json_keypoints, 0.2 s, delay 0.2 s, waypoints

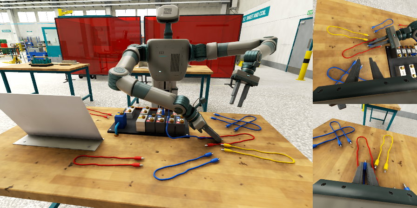R 653 163 879, 7 73 -68, 100 -9 0, 13. L 558 289 1020, 32 -37 -87, -16 -93 34, 34. Base. Camera 1325 -202 1327, -93 9 -36, 9 100 0
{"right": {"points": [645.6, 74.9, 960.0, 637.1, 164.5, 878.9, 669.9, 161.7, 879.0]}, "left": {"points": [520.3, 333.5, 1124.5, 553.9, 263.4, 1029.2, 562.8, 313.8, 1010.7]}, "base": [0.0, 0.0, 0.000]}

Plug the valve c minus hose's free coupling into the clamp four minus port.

{"right": {"points": [647.3, 56.2, 1021.5, 641.9, 145.0, 940.4, 661.3, 141.3, 937.5]}, "left": {"points": [519.6, 333.5, 1124.4, 553.7, 264.3, 1028.6, 562.3, 313.9, 1010.8]}}
